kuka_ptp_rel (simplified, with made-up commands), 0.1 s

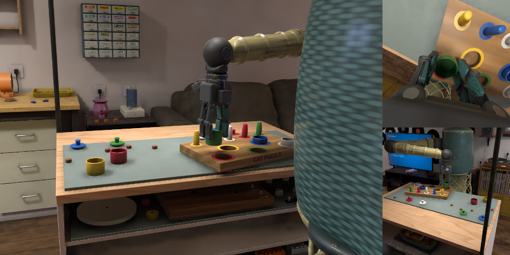R joints 93 39 83 127 89 84 -89, 554 -45 107, 0 1 -100, -6 -100 -1, 47. Torso joints 618. Camera -240 675 380, 76 -61 -24, -62 -79 2

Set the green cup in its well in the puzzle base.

PTP_REL {A1 -0.45, A2 2.83, A3 -0.19, A4 1.90, A5 -0.78, A6 0.03, A7 -0.88}
GRIP(37.2)
SET_torso({t1 5.1})
